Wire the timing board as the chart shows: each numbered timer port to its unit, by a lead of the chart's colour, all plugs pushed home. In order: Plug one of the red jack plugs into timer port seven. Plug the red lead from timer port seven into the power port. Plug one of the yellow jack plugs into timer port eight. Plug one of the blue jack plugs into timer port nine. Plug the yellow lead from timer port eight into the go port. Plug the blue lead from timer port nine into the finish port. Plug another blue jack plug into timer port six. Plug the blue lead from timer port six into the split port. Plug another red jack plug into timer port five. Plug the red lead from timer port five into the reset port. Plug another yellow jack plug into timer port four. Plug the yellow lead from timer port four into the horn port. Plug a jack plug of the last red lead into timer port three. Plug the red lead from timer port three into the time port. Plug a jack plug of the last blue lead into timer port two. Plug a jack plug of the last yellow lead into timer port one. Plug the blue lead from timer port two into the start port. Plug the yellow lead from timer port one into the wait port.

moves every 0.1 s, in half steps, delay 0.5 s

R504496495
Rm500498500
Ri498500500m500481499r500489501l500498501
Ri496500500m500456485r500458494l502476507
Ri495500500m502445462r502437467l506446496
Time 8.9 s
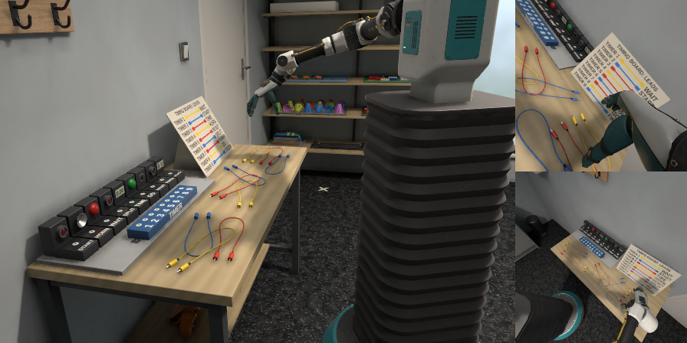C520 R504589687500600500401500485096t515488623i521606624m504606625r487607622l472604602e596511661

Rm502459456r503449447l507439468
Ri498500500m502482469r502477457l505461455
Rl501489465
Rm500499494r500500496l500500486
Rt500501500i500499500m500500495r500501495l500501493
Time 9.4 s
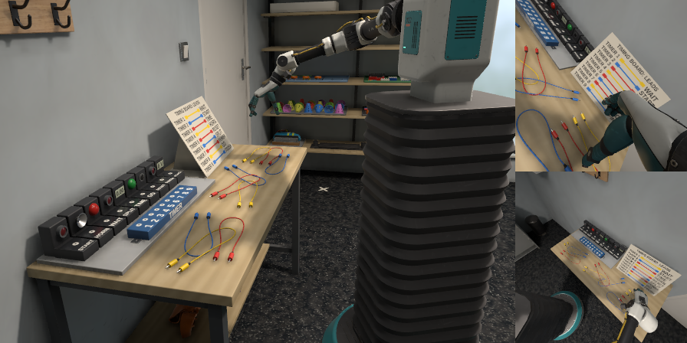C520 R504589687500600500401500485080t515488623i517606624m504561609r488562613l474577609e596511661

R504496495500502497500t500512501i500489501l501501496
R505498494500502493500t500514501i500488501m500500499
R509500488497504487500t500513499i500485495
R509504483497508480500t500511493i500486488
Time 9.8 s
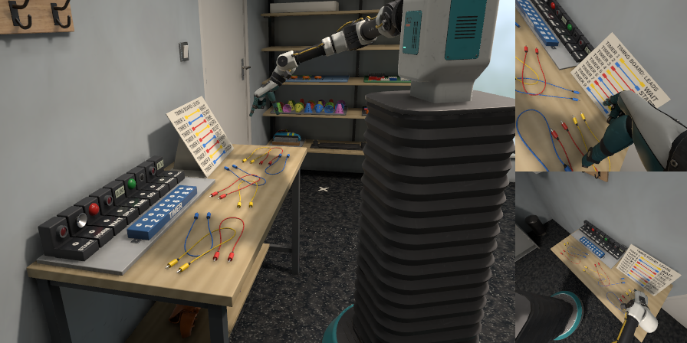C520 R504589687500600500401500485071t515488623i516605624m506543578r490539571l478538564e596511661

R511506479498512474500t500513485i500487483
R515510476497514470500t501511485i501490488
R516510475500516467500t501511489i501490494
R515512473503518468500t501510495i501490499
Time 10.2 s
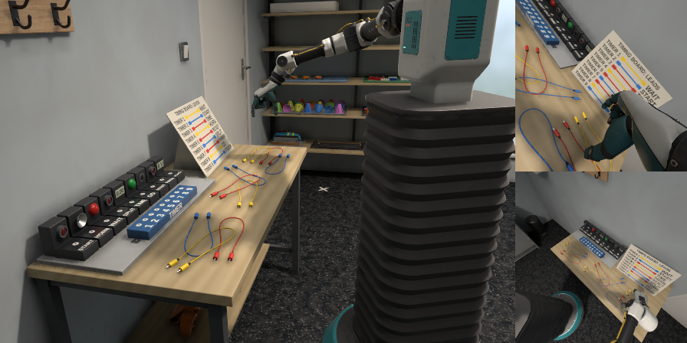C520 R505590686506600499401505487050t515502624i516591624m506543574r490540566l479539559e596514660

R516512472505522471500i501495500
R516512472508522471500t501508499i501495500
R519514473509524473500t500499499i501498499m500500499
R521514471512524476500t500505498i501491496m500500497r500500497l500500498
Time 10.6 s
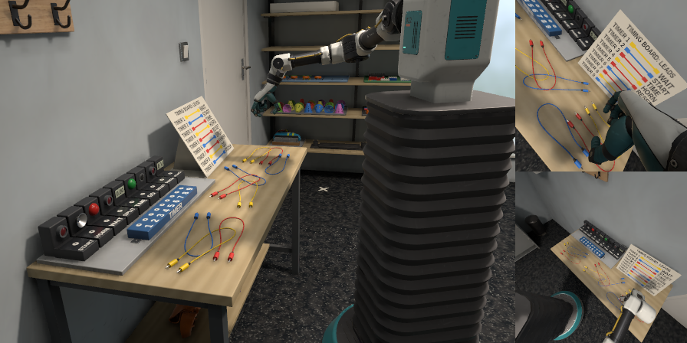C520 R509592682526596495404526497027t516516608i516575608m506543575r490540566l479539559e592525656

R521514471517526479500t500501500i500498500m500501500r500500499l500500501
R521514471519528483500m500500501r500500501l500500501
R522514470520528487500t500500501i500499501r500500501l500500501
R524514469521528491500t501508497i501491496m500500498r500500498l500500498
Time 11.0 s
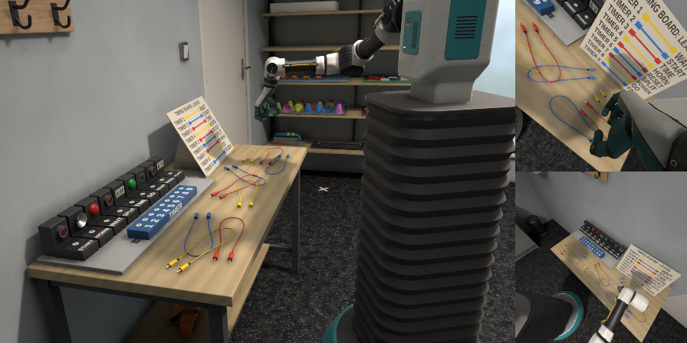C520 R513596677545589493412546515015t517526606i518567608m506543574r490540566l479539559e588535650

R526514468522528499500t500501500i499500500m500501500r501500500l501500500
R527514469522528503500i499504502m500500501r500500501
R528514468522526509500t500497502l500500501
R528514468521526514500
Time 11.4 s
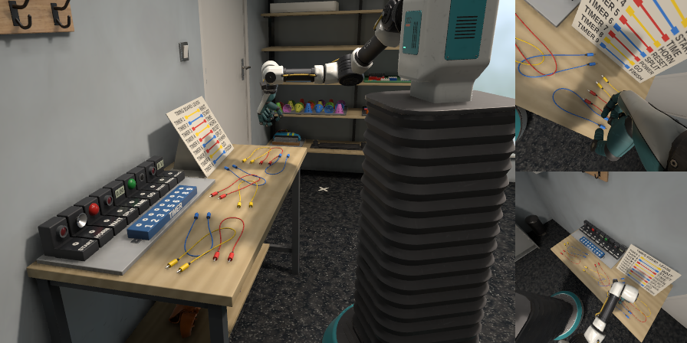C520 R517599671555583494424553538012t517527606i518565607m506543574r490540566l479539560e588543645

R528514468519524518500
R527514469516524521500
R527514469512522526500
R528514471510520530500
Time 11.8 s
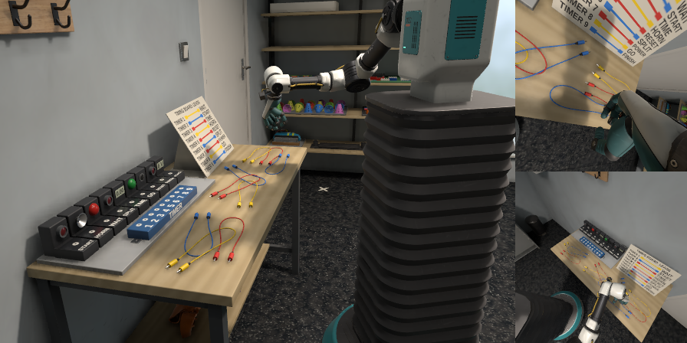C520 R522602666553585496433545559010t517529606i518564608m506543574r490540566l479539559e592547643

R526512472506516531500
R526512472503516533500
R526512472500514536500
R525512473497512535500
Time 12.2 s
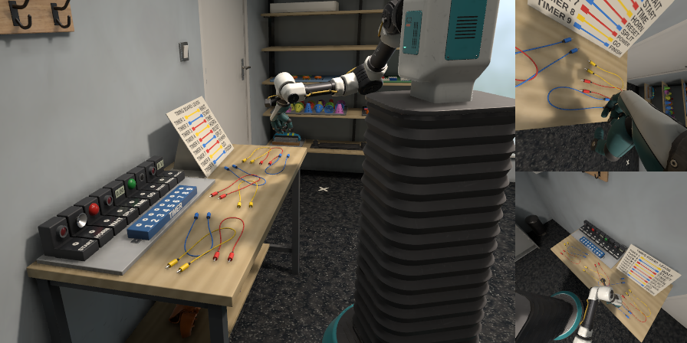C520 R528607658537593500441524577011t517528606i517566608m506543574r490540566l478539560e606549644

R526514475494512535500
R525514476490510536500
R525514476487510535500
R522514476486508534500
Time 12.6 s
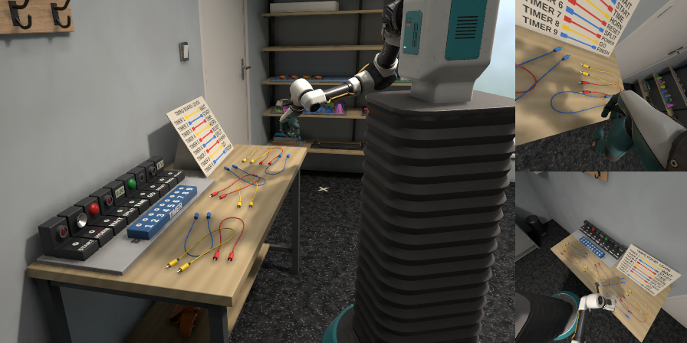C520 R532610654516599500446509583011t517528606i517566608m506543574r490540566l478539560e616546646

R520514477485506529500
R520512480485504527500
R515508483489504521500
R510506490491502515500
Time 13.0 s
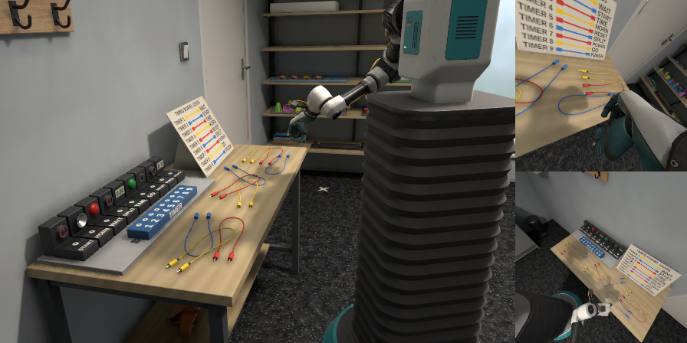C520 R537613648489599494451500587011t517528606i517566608m506543574r490540566l478539560e627540649

R505502494495502506500
hold
R498498497
hold
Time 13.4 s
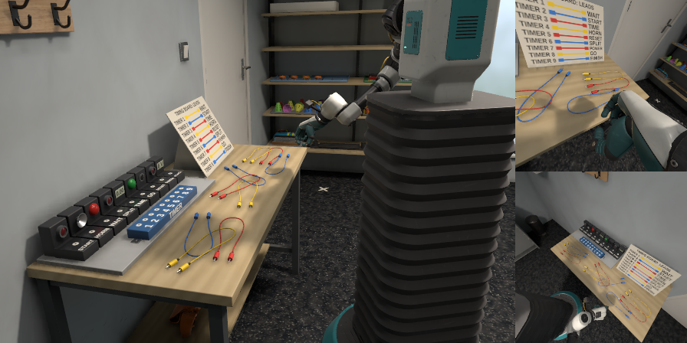C520 R541616644468594485455499589011t517528606i517566608m506543574r490540566l478539560e636536648

hold
hold
hold
R495496496
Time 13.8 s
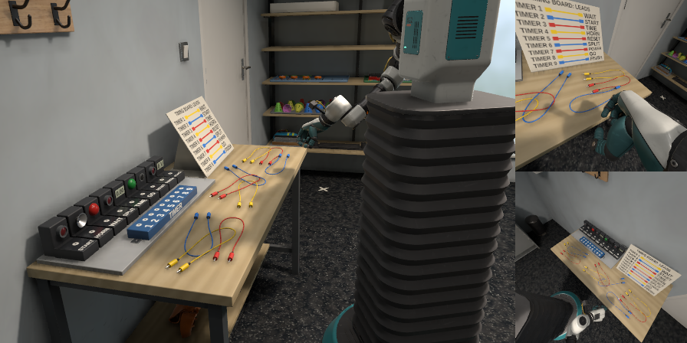C520 R542616643464592483456500590011t517528606i517566608m506543574r490540566l478539560e639536647

hold
R498496497
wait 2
B501500501
B504499509
B510497523
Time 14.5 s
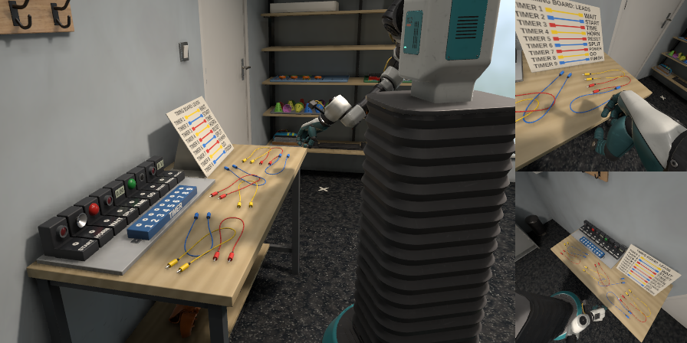C520 R541616643464592483457500590011t517528606i517566608m506543574r490540566l478539560e639536647

R493498498500500500500 B517495538
R492500499 B522493551
B527492562
B531491569
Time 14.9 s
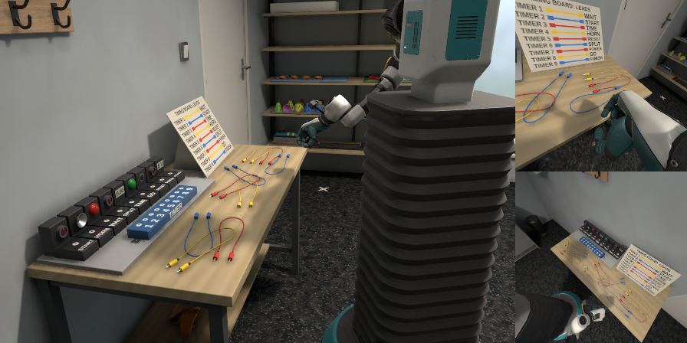C520 R541616642464592482456500590011t517528606i517566608m506543574r490540566l478539560e637536648

B532491571
B531492571
B530493568
B526493559
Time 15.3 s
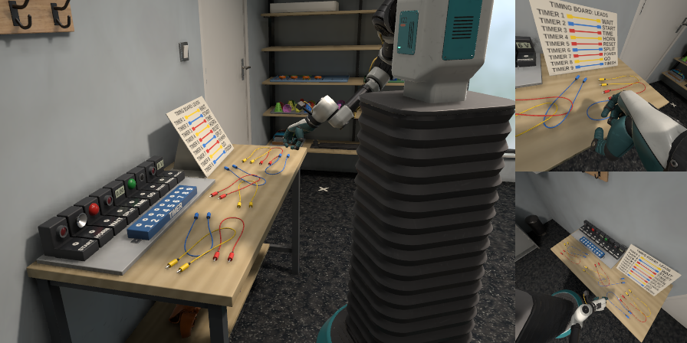C520 R520616633466591478445500584011t517528606i517566608m506543574r490540566l478539560e611537650

B521494549
B515495536
B509497521
hold
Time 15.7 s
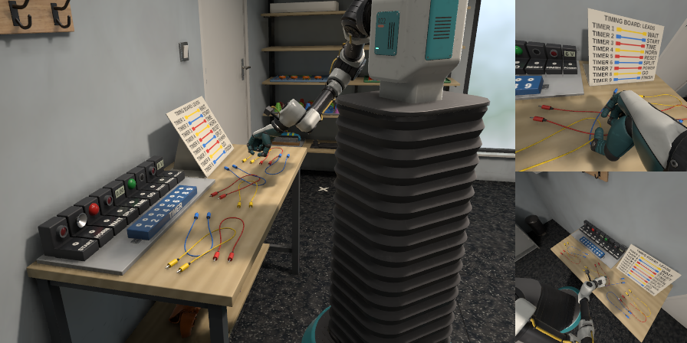C520 R488616611472591471429500570011t517528606i517566608m506543574r490540566l478539560e574536647

hold
hold
hold
hold
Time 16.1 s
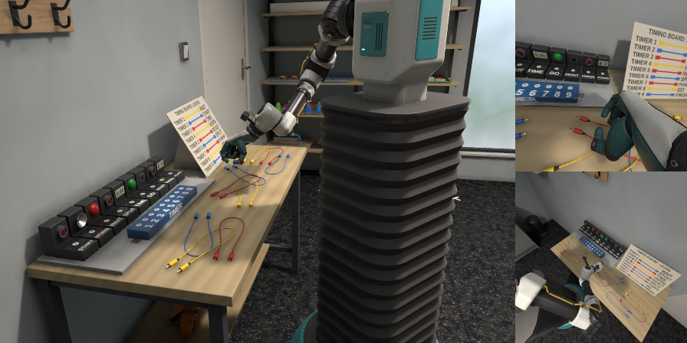C520 R471616594476592468421500561011t517528606i517566608m506543574r490540566l478539560e556536643

hold
hold
hold
hold
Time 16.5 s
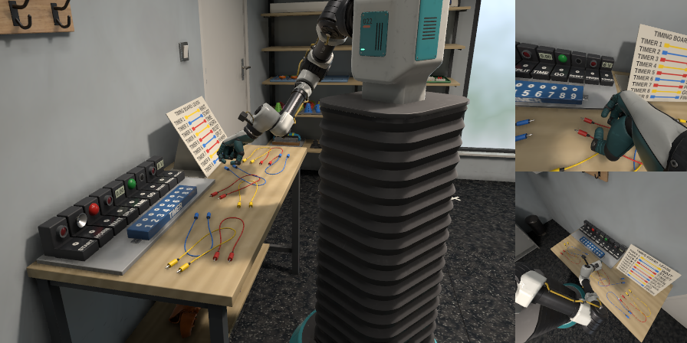C520 R471616593476591468420500560011t517528606i517566608m506543574r490540566l478539560e554536642

R499506498
R498518497
R496532495
R499544496
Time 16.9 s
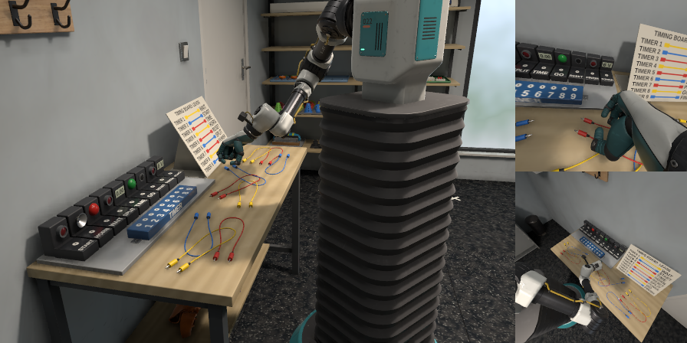C520 R470616593476591468420500560011t517528606i517566608m506543574r490540566l478539560e554536642

R499548496500498500500
R499544496
R498532497
R499518498
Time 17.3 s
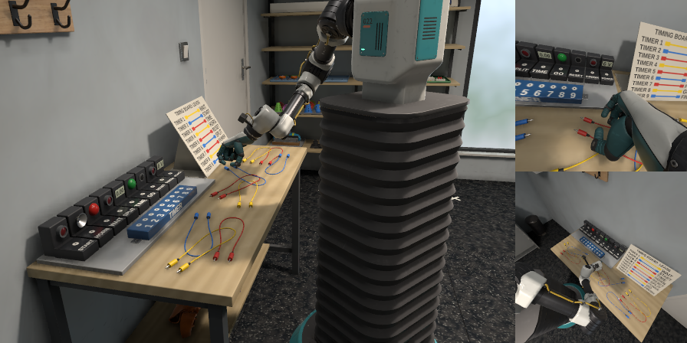C520 R470619593476591468420500560011t517528606i517566608m506543574r490540566l478539560e558542639

hold
R500500497
hold
hold
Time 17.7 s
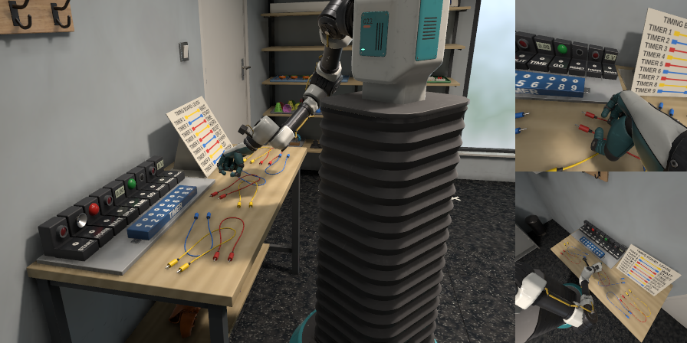C520 R470628593476591467419500559011t517528606i517566608m506543574r490540566l478539560e563550632

R497506492
R492516486
R486528478498500501500
R482538473
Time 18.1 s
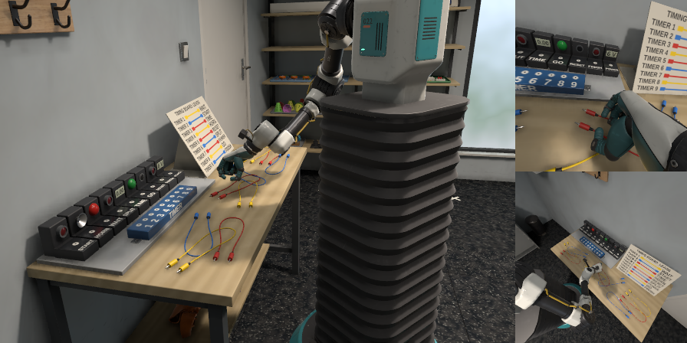C520 R470631593476591467419500559011t517528606i517566608m506543574r490540566l478539560e564552630

R485542477498500501500
R489540483
R494532492
R498524497
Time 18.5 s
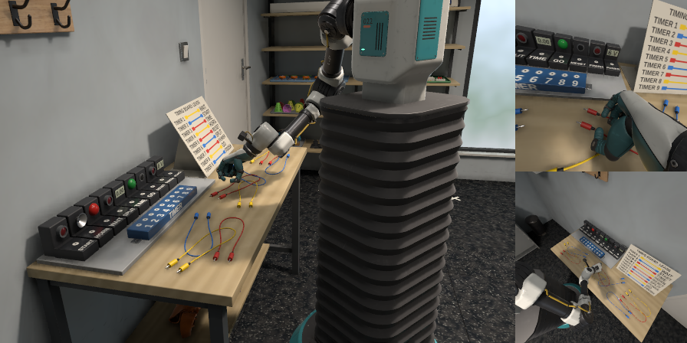C520 R469633591476591467419500559011t517528606i517566608m506543574r490540566l478539560e564555627

R500516497
R500508497
R497502500
R496500501500500500500
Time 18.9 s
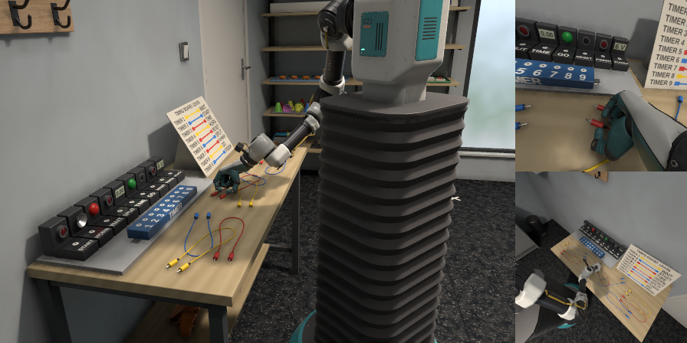C520 R466642587475591466419500559011t517528606i517566608m506543574r490540566l478539560e564563617

hold
hold
Rt500505500i501495500
hold
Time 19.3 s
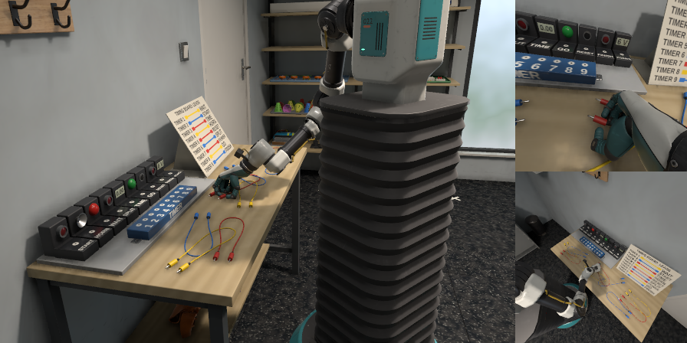C520 R465646587475591466419500559011t517529606i517566608m506543574r490540566l478539560e563565615

hold
Ri500495500
Ri500495500
Rt499502500i500495500
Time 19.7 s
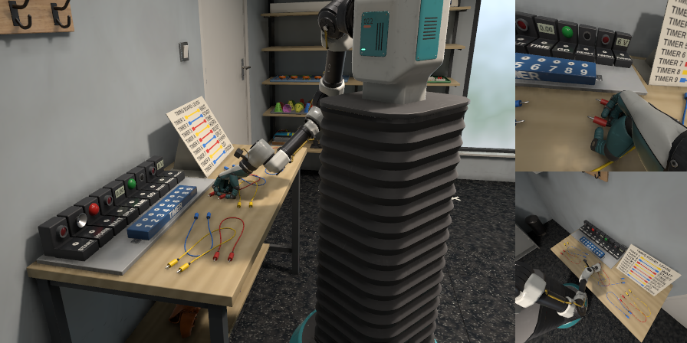C520 R465646587475591466419500559011t518529606i517565608m506543574r490540566l478539560e563565615

Rt500499499i500499499
Rt500503498i500497498m500500498r500500498l501500498
Rt501506497i501495497m500500497r500500497
Ri501494497m500500497l501500497
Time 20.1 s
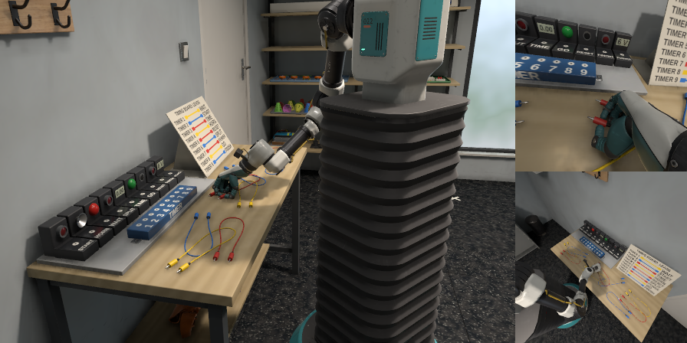C520 R465646587475591466419500559003t518533606i518559608m506543574r490540566l478539560e563565615

Ri501494498m500500497r500500497
Rt500503499i501496499m500500497r500500497l501500497
Rt500502500i501497500m500500497r500500497
Rt500503499i501496499m500500497r500500497l500500498
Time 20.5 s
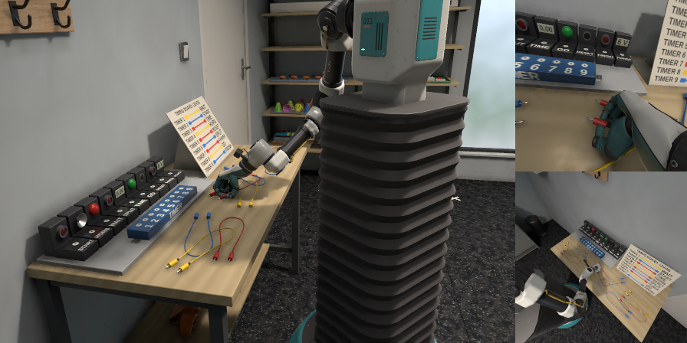C520 R465646587475591466419500559002t518533605i518558607m506543573r490540565l479539559e563565615

Rt500504498i500495498m500500497r500501497l500500498
R499498498t500506497i500493496m500500497l500501498
R499488498t501512494i502489493m500501498
R500474497t502517490i504484489m500501498r500501499l500501499
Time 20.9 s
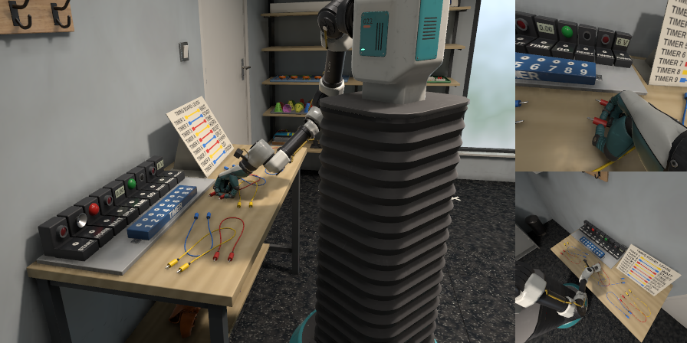C520 R465646587475591466419500559001t518534605i519557607m506543570r490540562l479539556e563565615

R498456497503498500500t502514493i503487492m500501498r500501498l500501499
R494446495507494502500t501509496i501491495m500501498l500501498
R488446491512490503500t501507497i502493496m500501498r499501498
R483452488518488501500l500501499
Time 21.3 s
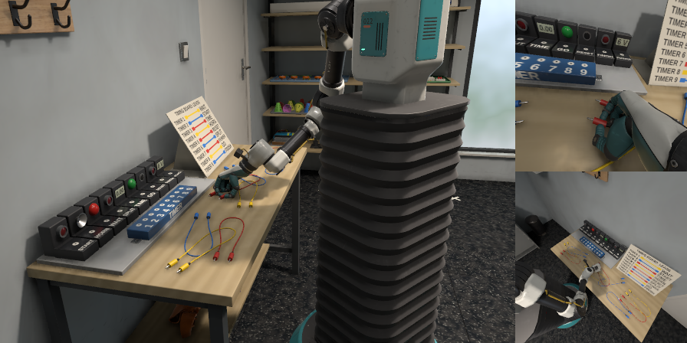C520 R465646587475591466419500559001t518534606i518557608m506543566r490541558l479540553e563565615

R476464485524484502500r499502499
R474474482528480504500
R475480484529478505500
R474480482530478507500
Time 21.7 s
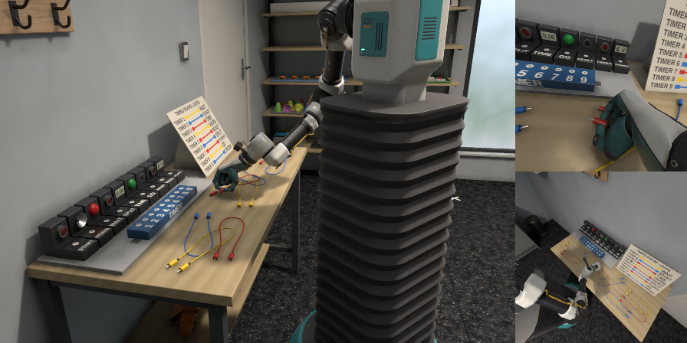C520 R464638587475591468418498557001t518535606i519557607m506545563r490542557l478541552e563562619

R475482484529478505500
R473482485529478505500
R472482484529478505500
R474484482529480505500
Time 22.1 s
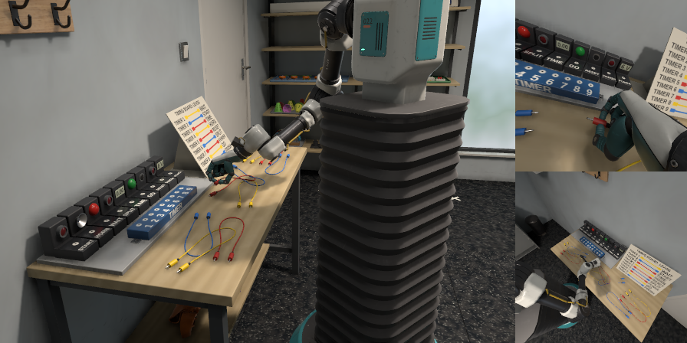C520 R460631585476595480412488546001t518535606i520557607m506545562r490543555l478542551e560562619

R475484484529480505500
R475484484529478505500
R475484484529478505500
R475484484529478505500
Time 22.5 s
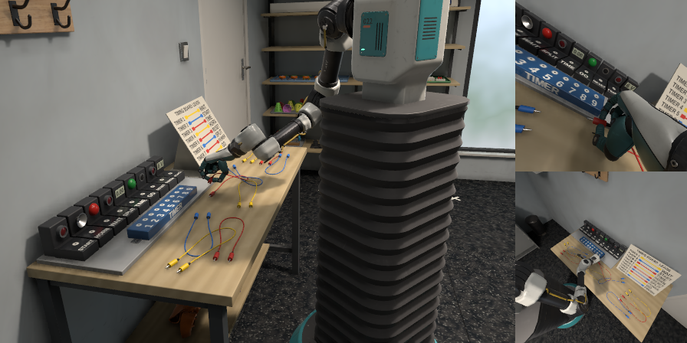C520 R453627583474596500406475524001t518535606i520557607m506545562r489543555l478542551e557566614

R476484485529478505500
R475484484529478505500
R476486485529480505500
R476486485529480505500
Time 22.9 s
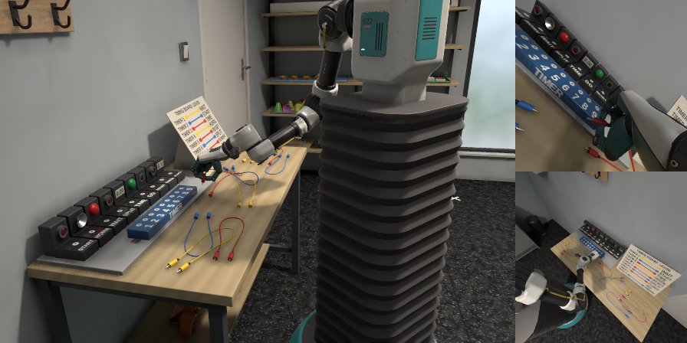C520 R448624580469594516405468503001t518535606i520557607m506545562r489543555l478542551e554568609

R476484485529478505500
R476486485529478505500
R476486485529478505500
R476486485529478505500
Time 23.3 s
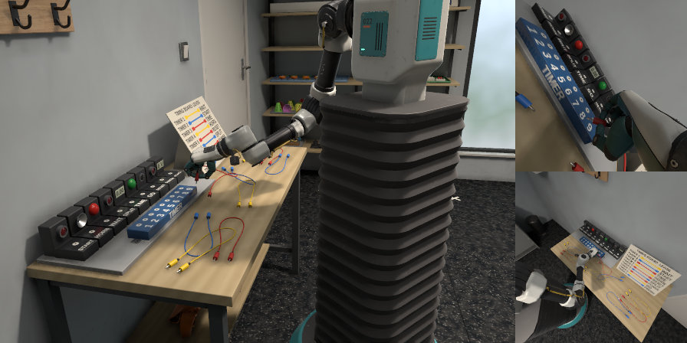C520 R443621578463588529407466483001t518535606i520557607m506545562r489543555l478542551e552570606

R477488487529478505500
R476488485529478505500
R477486487528480504500
R477486487528480504500
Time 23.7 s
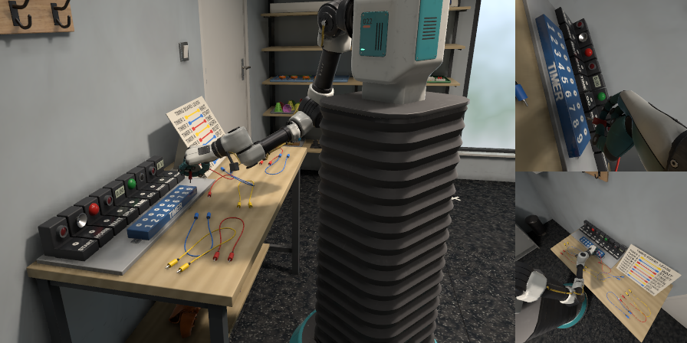C520 R437618576454579541413469462001t518535606i520557607m506545562r489543555l478542551e549571603

R477488487529478505500
R477490487529478505500
R479492489526480505500
R480498490525482503500t502508496
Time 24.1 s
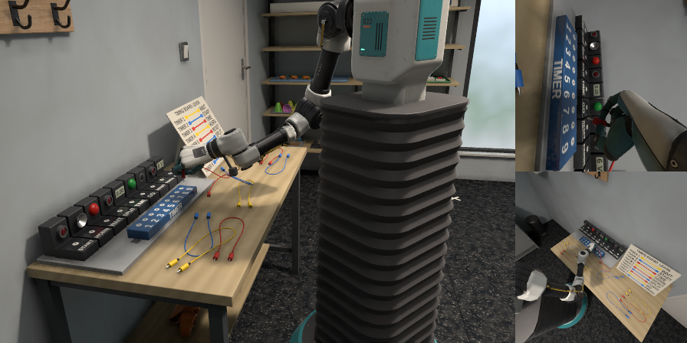C520 R431615573443565550423478440001t518535606i520557607m506545562r489543555l478542551e545571600

R484504492521484504500
R488508494515488503500
R495514496
R498512497503498500500
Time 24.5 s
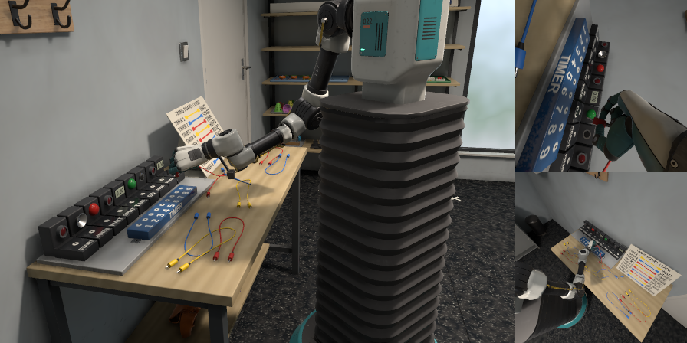C520 R426613571434553553433489427001t518535606i520557607m506545562r489543555l478542551e542571598

R500506497
hold
hold
hold
